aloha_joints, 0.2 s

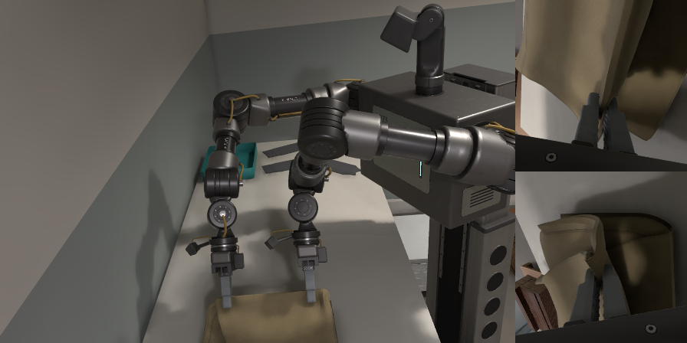R joints 98 15 -121 86 -28 4 12, 625 -8 87, 24 50 -83, -37 -74 -56, 6. L joints 112 -22 -131 105 -72 11 2, 447 79 88, 24 50 -83, -36 -75 -56, 7. Torso joints 707. Base. Camera 850 897 867, -32 -84 -43, -91 40 -11
[1.956, -0.392, -2.287, 1.831, -1.257, 0.200, 0.030, 0.07, 1.713, 0.253, -2.118, 1.509, -0.480, 0.061, 0.216, 0.06, 0.707, 0.000, 0.000, 0.000]

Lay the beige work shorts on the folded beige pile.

[1.935, -0.401, -2.281, 1.817, -1.247, 0.192, 0.038, 0.05, 1.714, 0.254, -2.130, 1.519, -0.500, 0.058, 0.216, 0.05, 0.707, 0.000, 0.000, 0.000]
